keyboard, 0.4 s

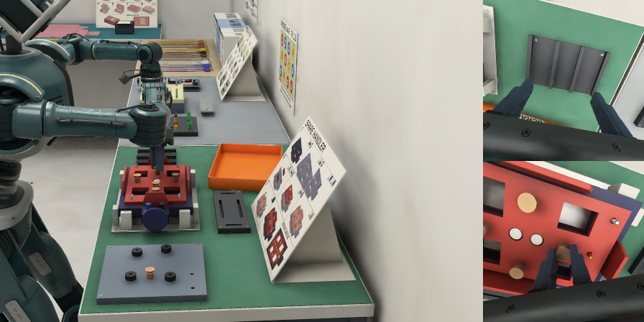R -225 679 1819, 0 100 1, -57 -1 82, 19. L -271 625 2102, 1 100 0, -7 0 100, 86. Base. Camera 763, 1 34 94, 100 -2 0

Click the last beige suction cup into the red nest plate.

R> r4 z11
